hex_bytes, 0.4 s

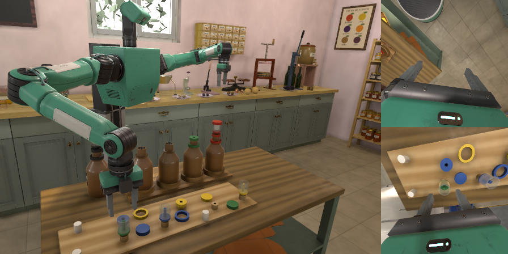R -179 455 628, 0 100 0, 85 0 53, 58. L 206 197 1581, 0 100 0, 41 0 91, 110. Base. Camera 578, 1 30 95, 100 -4 0

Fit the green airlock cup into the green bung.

80780A822800800800796800800800800800800000800800800
